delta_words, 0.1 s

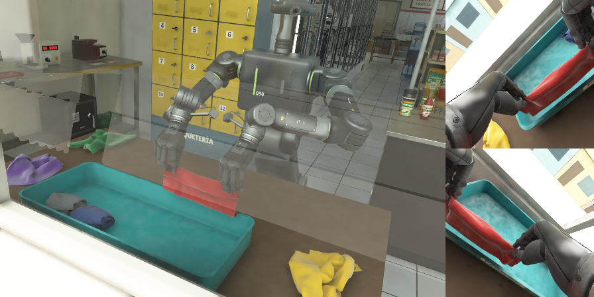R -111 483 990, -1 100 -3, -35 -3 -94, 0, tips 15 34 125, 22 50 125, 2 49 126, -13 47 121, -28 48 110. L 59 485 902, -1 100 -2, 60 3 80, 1, tips 16 -36 125, 22 -52 126, 4 -53 126, -12 -48 122, -28 -48 110. Base. Camera 1463, 3 38 92, 100 -9 0

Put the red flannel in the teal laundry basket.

R left 8 down 26 near 3 tipaway 0 close 1t505541480i496478489m504488493r500501500l500500500 L left 7 down 27 near 4 tipaway 0 close 1t505461479i497523489m501511494r500501500l500500500 B500500500
